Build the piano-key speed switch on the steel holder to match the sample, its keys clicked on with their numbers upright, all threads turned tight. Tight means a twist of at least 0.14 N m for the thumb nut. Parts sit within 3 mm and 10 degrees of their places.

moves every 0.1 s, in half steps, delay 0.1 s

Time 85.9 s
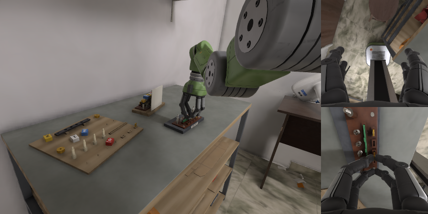C522 R537572414493600493577501436000t518493646i518507646m482506646r482495646e540515342 L436540268500600500517500598126t518574647i518426647m482426647r482574647e500504234

hold
hold
hold
R503498498
R503498498
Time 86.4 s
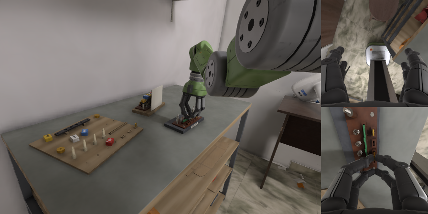C522 R538572414493600493577501436000t518493646i518507646m482506646r482495646e540515342 L436540268500600500517500598126t518574647i518426647m482426647r482574647e500504234

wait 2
R502504499
R500508500502500499500
R499508498
R499506498
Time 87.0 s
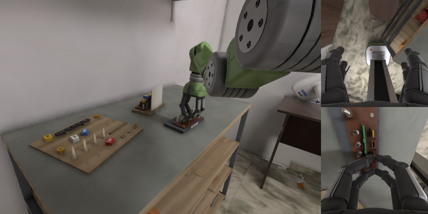C522 R537574415494600494577501436000t518493646i518507646m482506646r482495646e540516341 L436540268500600500517500598126t518574647i518426647m482426647r482574647e500504234

R501508497
R502508496
hold
hold
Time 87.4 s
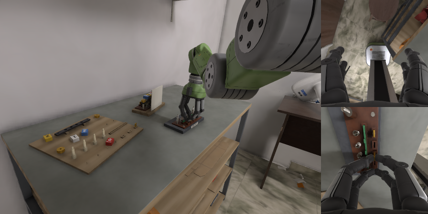C522 R537575414494600494577501436000t518493646i518507646m482506646r482495646e540516341 L436540268500600500517500598126t518574647i518426647m482426647r482574647e500504234

R502504499500500500500
hold
hold
R503498498
